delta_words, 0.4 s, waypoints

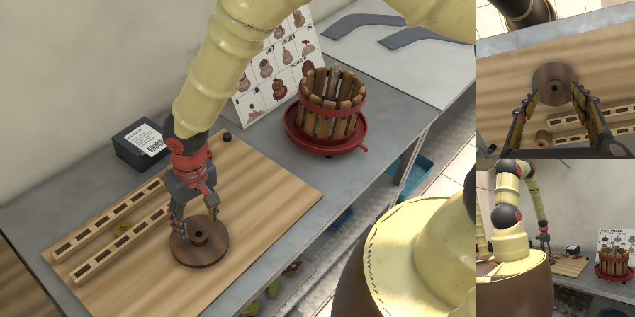R -83 785 549, 1 100 0, -81 1 -59, 68. Base. Camera 884, 1 72 69, 100 -1 0

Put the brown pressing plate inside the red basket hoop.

R right 2 down 44 away 5 ccw 1 B500500500
